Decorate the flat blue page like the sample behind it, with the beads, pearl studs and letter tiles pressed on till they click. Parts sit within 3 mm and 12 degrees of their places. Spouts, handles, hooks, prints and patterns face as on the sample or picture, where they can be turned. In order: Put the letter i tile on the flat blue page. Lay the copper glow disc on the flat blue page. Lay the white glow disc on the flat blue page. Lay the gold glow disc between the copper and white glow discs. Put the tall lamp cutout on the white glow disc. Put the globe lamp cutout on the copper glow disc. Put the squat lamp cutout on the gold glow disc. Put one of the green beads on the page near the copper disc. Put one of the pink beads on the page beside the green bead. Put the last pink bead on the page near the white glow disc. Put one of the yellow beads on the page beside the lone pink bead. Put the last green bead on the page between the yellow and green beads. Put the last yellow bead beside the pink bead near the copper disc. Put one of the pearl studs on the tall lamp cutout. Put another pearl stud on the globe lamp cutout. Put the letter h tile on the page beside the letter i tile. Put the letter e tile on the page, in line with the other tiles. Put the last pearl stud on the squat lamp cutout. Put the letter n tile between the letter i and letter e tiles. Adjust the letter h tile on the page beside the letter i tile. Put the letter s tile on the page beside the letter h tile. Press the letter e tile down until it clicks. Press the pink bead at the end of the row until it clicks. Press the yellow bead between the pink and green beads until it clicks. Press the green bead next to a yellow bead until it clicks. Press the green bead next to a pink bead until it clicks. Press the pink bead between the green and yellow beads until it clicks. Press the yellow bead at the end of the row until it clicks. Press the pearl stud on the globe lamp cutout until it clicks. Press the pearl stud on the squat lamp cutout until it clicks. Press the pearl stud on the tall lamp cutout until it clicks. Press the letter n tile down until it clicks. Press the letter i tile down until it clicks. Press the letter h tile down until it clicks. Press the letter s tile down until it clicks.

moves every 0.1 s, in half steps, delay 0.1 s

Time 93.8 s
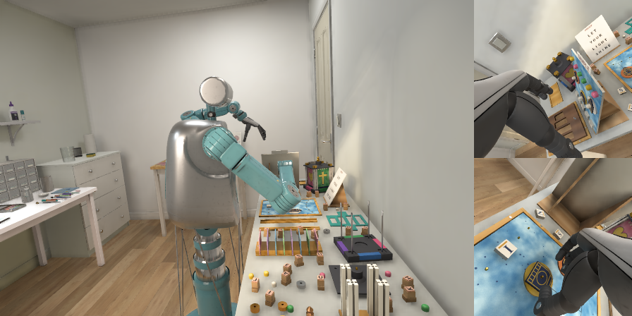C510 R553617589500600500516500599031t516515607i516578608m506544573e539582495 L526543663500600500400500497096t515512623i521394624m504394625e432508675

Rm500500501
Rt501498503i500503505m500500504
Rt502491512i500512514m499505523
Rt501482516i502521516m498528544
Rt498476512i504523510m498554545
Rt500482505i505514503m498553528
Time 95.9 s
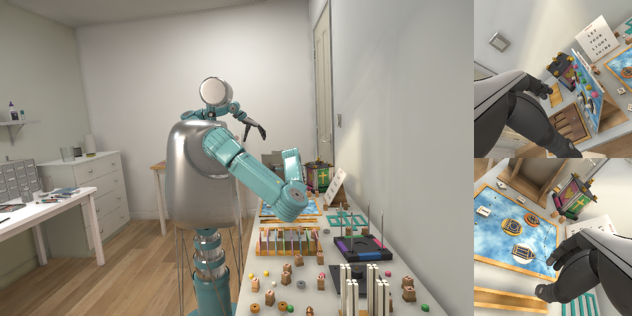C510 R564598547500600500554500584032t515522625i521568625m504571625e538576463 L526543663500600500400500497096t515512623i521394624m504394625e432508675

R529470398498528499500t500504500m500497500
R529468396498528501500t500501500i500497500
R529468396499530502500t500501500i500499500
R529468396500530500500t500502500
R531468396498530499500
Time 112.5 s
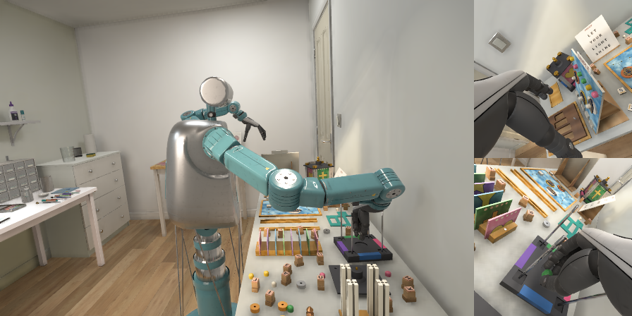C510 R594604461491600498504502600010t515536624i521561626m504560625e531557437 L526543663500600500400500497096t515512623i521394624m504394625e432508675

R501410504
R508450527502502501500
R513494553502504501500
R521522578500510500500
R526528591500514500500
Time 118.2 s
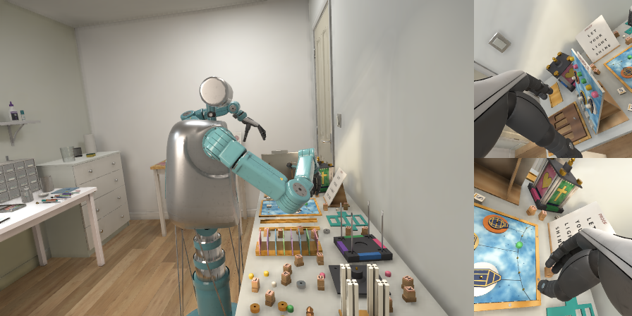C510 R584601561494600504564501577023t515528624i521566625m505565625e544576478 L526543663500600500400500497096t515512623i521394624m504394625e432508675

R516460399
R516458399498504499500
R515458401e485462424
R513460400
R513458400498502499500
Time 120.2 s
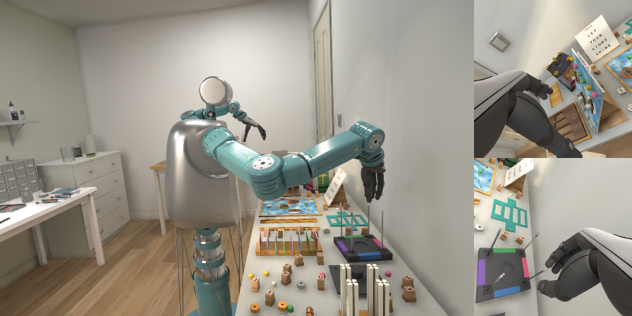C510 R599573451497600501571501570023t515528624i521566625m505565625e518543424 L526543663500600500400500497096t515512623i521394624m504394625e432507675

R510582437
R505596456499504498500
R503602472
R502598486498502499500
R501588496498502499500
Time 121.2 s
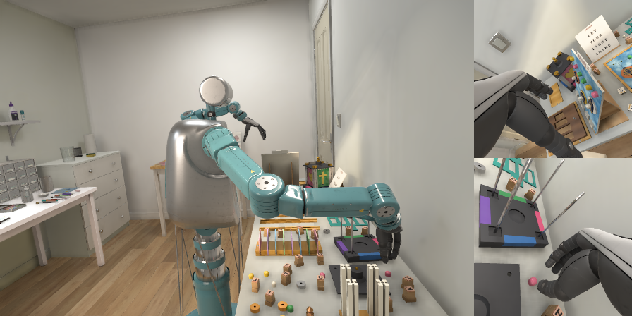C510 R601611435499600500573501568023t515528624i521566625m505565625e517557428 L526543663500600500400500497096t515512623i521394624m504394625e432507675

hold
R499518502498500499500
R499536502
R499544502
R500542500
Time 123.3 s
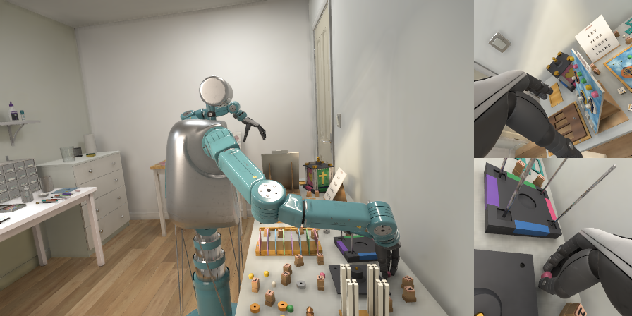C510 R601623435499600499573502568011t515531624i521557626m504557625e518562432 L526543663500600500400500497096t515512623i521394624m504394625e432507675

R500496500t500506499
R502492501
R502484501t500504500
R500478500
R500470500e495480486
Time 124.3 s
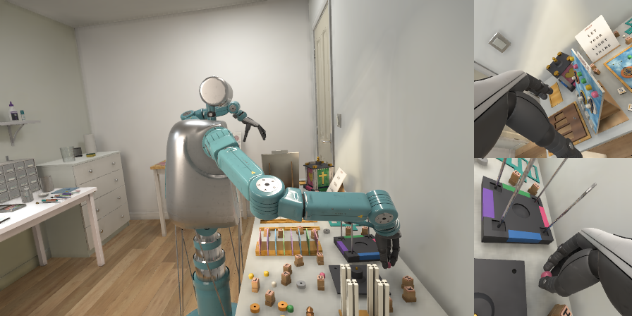C510 R601616435499600499573502568010t515532625i521558625m504557626e517558429 L526543663500600500400500497096t515512623i521394624m504394625e432508675

R500470500
R500438500500502500500
R500410500500504500500
R499398504500506500500
R498390514500506500500
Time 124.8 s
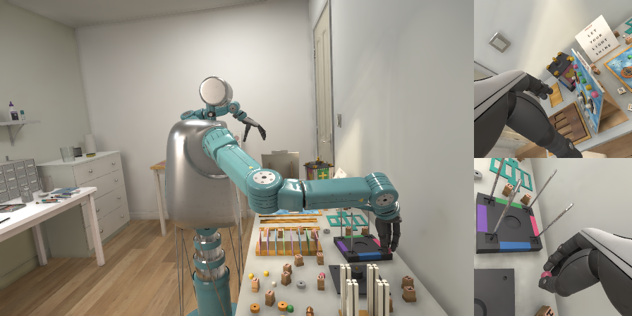C510 R601602435499600498575502566010t515532625i521558625m504557626e516553426 L526543663500600500400500497096t515512623i521394624m504394625e432508675

R497394528500506500500
R493406550
R492422570502506501500
R489448590501506502500
R488472600500506500500
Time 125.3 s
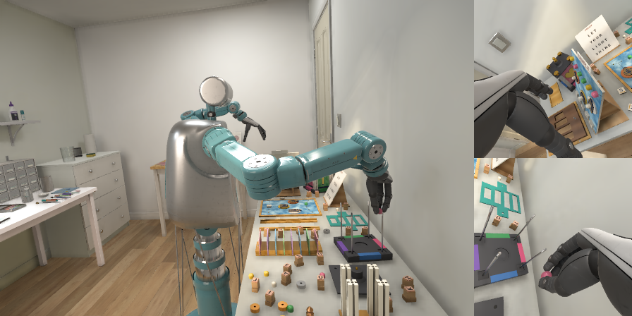C510 R600577448499600498578502562010t515532625i521558625m504557626e514542422 L526543663500600500400500497096t515512623i521394624m504394625e432508675

R488494609500506500500
R488506610502506501500
R488512610502506501500
R488516610502506501500
R488516610502504501500
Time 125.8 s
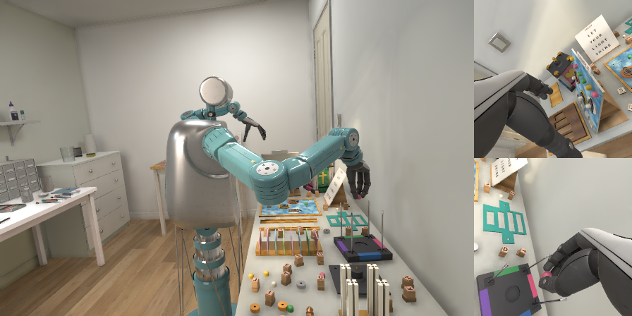C510 R597577476498600498581503558010t515532625i521558625m504557626e519548426 L526543663500600500400500497096t515512623i521394624m504394625e432508675

R488516610502504501500
R488514610500506500500
R488516609500506500500
R486516608501506498500
R486516610501506498500
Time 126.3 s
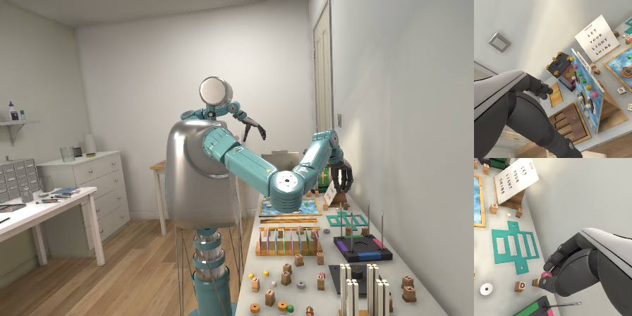C510 R594581506498600498584502554010t515532625i521558625m504557626e532559439 L526543663500600500400500497096t515512623i521394624m504394625e432508675

R488514610500506500500
R488514610500506500500
R486516608500506500500
R486516608502504501500
R488514609502504501500
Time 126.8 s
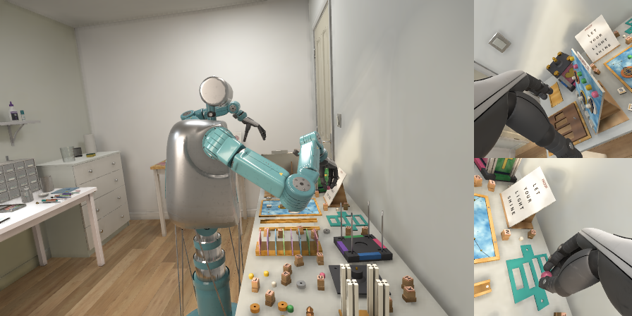C510 R591585535498600498587502549010t515532625i521558625m504557626e544567461 L526543663500600500400500497096t515512623i521394624m504394625e432508675

R488514610500506500500
R486516610500506500500
R486516610501506498500e513500594
R486516608501506498500
R486518608500506500500
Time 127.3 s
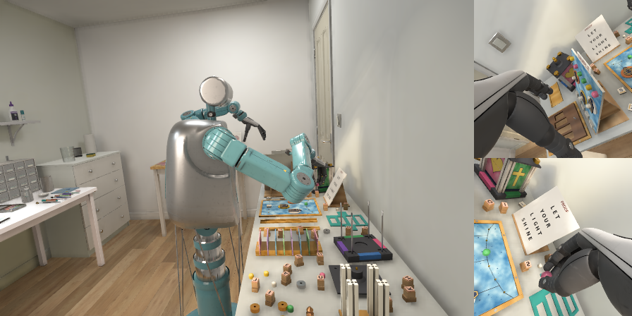C510 R588589564498600498590502544010t515532625i521558625m504557626e550570486 L526543663500600500400500497096t515512623i521394624m504394625e432508675

R487526606500504500500
R488536602502504499500
R490552595502506499500e482500576
R491568582501506498500e488488561
R493582558501506498500e497484536
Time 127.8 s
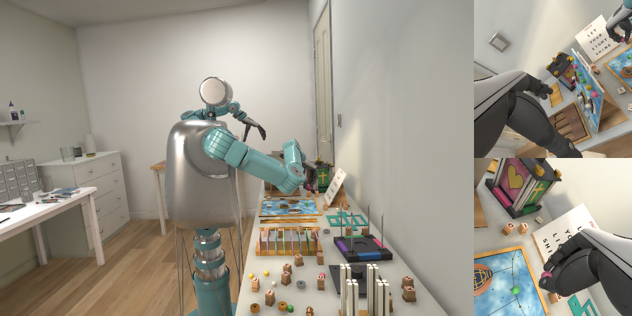C510 R585599591498600498592503540010t515532625i521558625m504557626e547569511 L526544663500600500400500497096t515512623i521394624m504394625e432508675

R497586534502504501500e501486519
R501576513502504501500e503492505
R501556502e502494499
R501536498e503496497
R501520498e503496497
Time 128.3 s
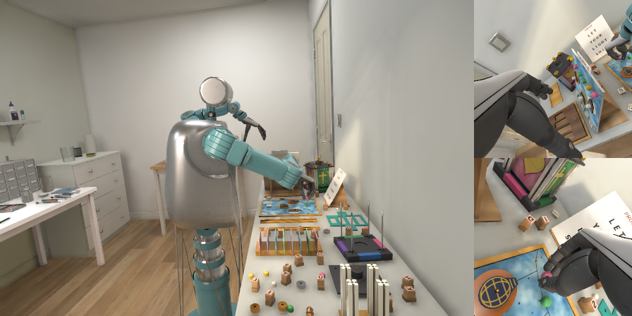C510 R584617598498600499593502536010t515532625i521558625m504557626e547565517 L526543663500600500400500497096t515512623i521394624m504394625e432508675

Re502496499
hold
hold
hold
R500504500
R500508500e504494499
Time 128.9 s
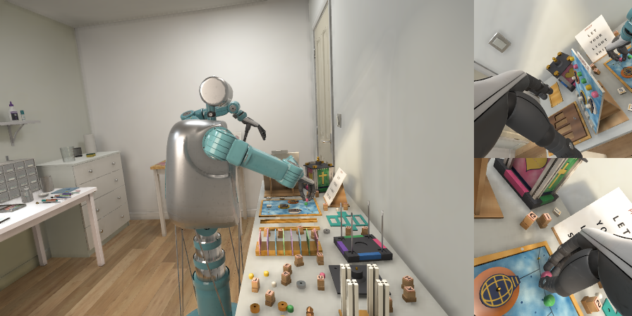C510 R584619597498600499593502536010t515532625i521558625m504557626e548565517 L526543663500600500400500497096t515512623i521394624m504394625e432508675

R498508499e506490500
R500506500e506490500
R499506502
R500506500
hold
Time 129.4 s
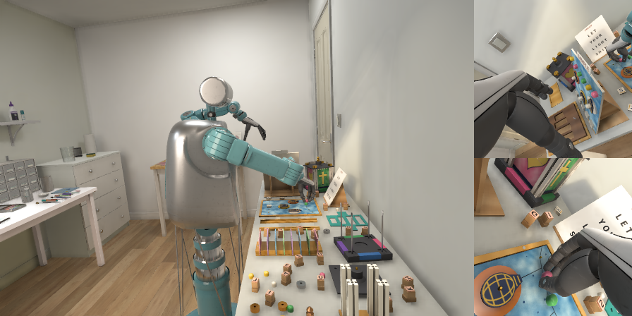C510 R584621597498600499593502536010t515532625i521558625m504557625e549563517 L526543663500600500400500497096t515512623i521394624m504394625e432508675

hold
hold
R500502500t500502499i500499500
Rt500501500i500499500m500499500
R500500500t500499500i500501500m500501500
R500496500t500498500i500502500m500502500
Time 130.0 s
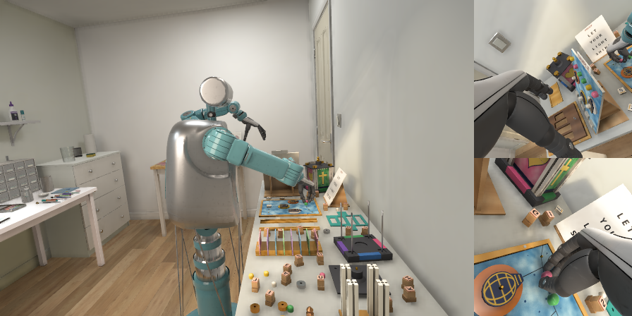C510 R584621597498600499593502536010t515532625i521558625m504557626e549563517 L526543663500600500400500497096t515512623i521394624m504394625e432508675

R500490500t500497500i500503500m500503500
R501482498t500497500i500503500m500503500
R496468483500496500500t500496500i500506500m500507500e519482474
R494458461500490500500e531476446
R488458429500482500500t500499500
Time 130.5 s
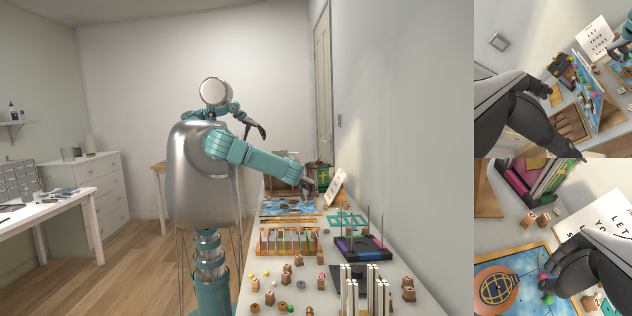C510 R584617596499600499593502537018t515528625i521562625m504561626e550561515 L526543663500600500400500497096t515512623i521394624m504394625e432508675

R483464405499476502500
R482470392499472502500
R482474388499470502500t500501499e509480368
R480478387499470502500e499474369
R480478387499470502500e486470372
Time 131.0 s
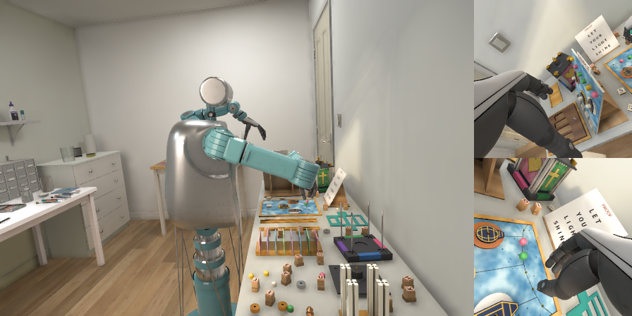C510 R580608572499600499583502556023t515527625i521566625m504566626e556557485 L526543663500600500400500497096t515512623i521394624m504394625e432508675

R480480387499470502500e475468374
R482478388500470500500e464464377
R482480388499470502500e452460382
R482478388499470502500e442456388
R480480387499472502500e434454396
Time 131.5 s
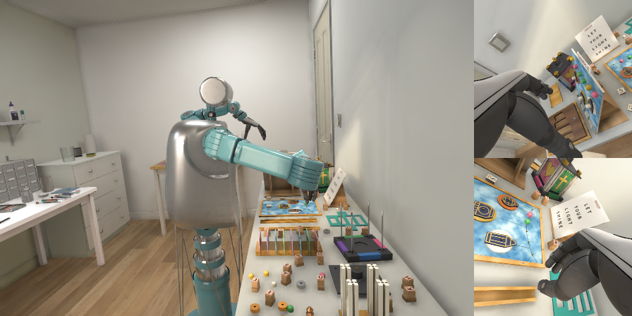C510 R574602543499600499565502576022t515528624i521566625m504566626e548549452 L526543663500600500400500497096t515512623i521394624m504394625e432508675

R482480388500472500500
R482482388500470500500
R482484388499470502500
R482488388499472502500
R482494386500472500500
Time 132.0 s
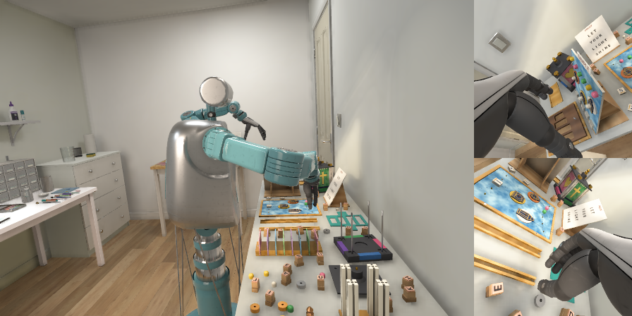C510 R568597513499600498542502591023t515528624i521566625m504566626e527537428 L526543663500600500400500497096t515512623i521394624m504394625e432508675

R482500386500470500500
R482504386500470500500
R482512388498470501500
R482516388498470501500
R481522390500470500500
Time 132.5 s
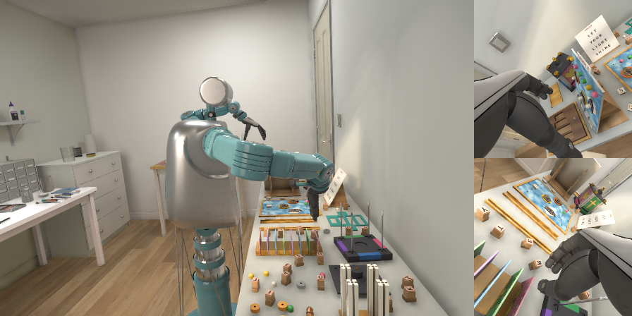C510 R563597483500600498518502598023t515528624i521566625m504566626e507530418 L526543663500600500400500497096t515512623i521394624m504394625e432508675

R481526390500470500500
R481530390500470500500
R482530392498470499500
R482532400498472499500
R483532413498476501500
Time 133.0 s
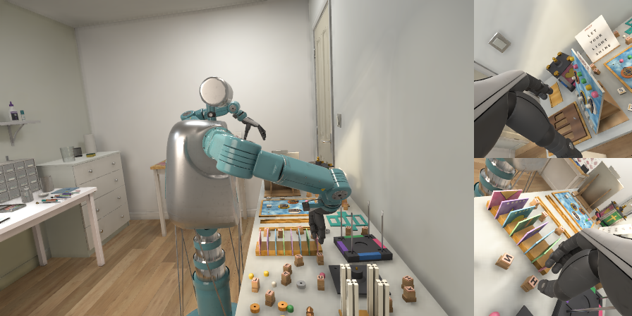C510 R558604454500600499491501600023t515528624i521566625m504566626e501528417 L526543663500600500400500497096t515512623i521394624m504394625e432508675

R489530437498484501500
R494526461498490499500
R497516481
hold
hold
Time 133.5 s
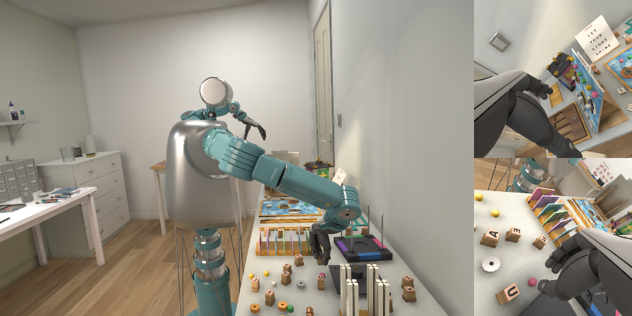C510 R555611439500600498478502597023t515528624i521566625m504566626e502529417 L526543663500600500400500497096t515512623i521394624m504394625e432508675

hold
hold
R500518500
R500536500
R502546501
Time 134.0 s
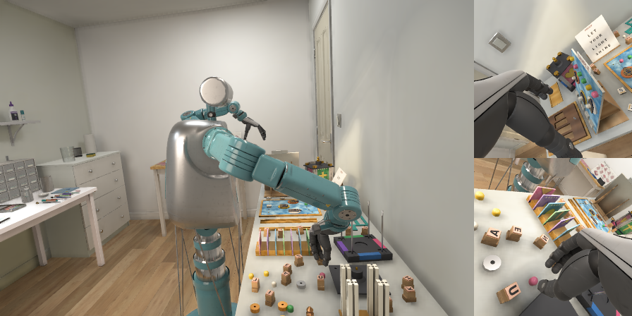C510 R555612439501600498478502597023t515528624i521566625m504566626e503529417 L526543663500600500400500497096t515512623i521394624m504394625e432508675

R502544501
R500534500
R500524500
R500516500
R500510500
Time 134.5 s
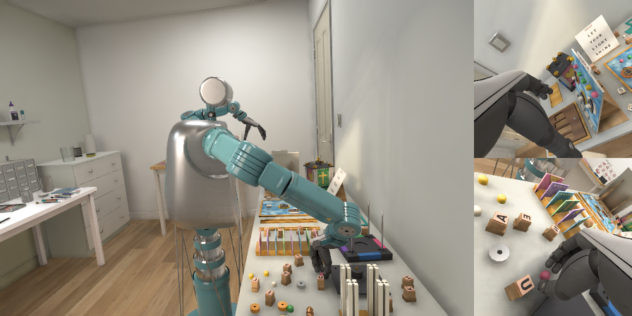C510 R555622439500600498478502597023t515528624i521566625m504566626e507533419 L526543663500600500400500497096t515512623i521394624m504394625e432508675

hold
hold
R500502500t500504500i500496500m500495500
R500500500
R500500500500500500500i500495500m500495500
